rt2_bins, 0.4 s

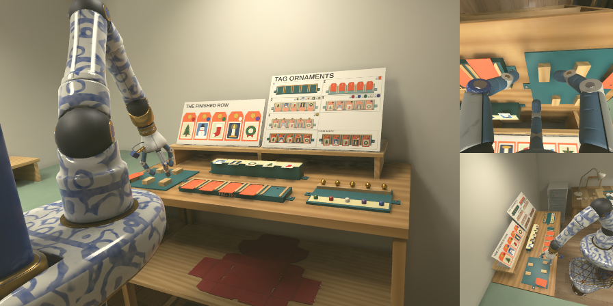R 509 192 921, 27 -5 -96, 54 83 12, 65, tips 0 -41 147, 35 21 147, -35 20 147. Base. Camera -402 -580 1248, 85 46 -24, 46 -89 -9

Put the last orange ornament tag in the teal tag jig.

0 130 207 130 129 124 122 137 128 128 128 128 128 128 128 128 128 128 128 128
